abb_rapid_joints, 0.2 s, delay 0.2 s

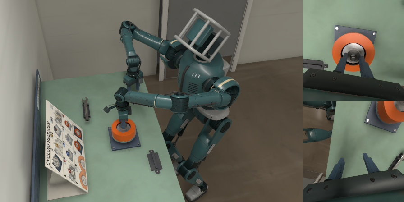R joints 118 52 -107 124 -73 85 -31, 358 -187 161, 0 0 -100, 98 18 0, 54. L joints 107 0 -113 65 -65 78 34, 517 -29 114, 0 0 -100, -42 -91 0, 34. Torso joints 370. Base. Camera 1072 1039 1408, -41 -60 -68, -84 55 3
T_ROB_R: MoveAbsJ [118.1,51.6,-106.7,124.4,-72.5,85.4,-30.7], vmax, fine, tool0;
T_ROB_R: g_MoveTo 54.3;
T_ROB_L: MoveAbsJ [107.0,0.4,-112.9,65.4,-64.7,77.8,33.7], vmax, fine, tool0;
T_ROB_L: g_MoveTo 33.9;
Set_torso [369.9];
Set_base [0.0,0.0,0.0];

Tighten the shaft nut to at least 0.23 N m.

T_ROB_L: MoveAbsJ [110.7,-1.6,-119.4,65.1,-57.7,74.5,83.8], vmax, fine, tool0;
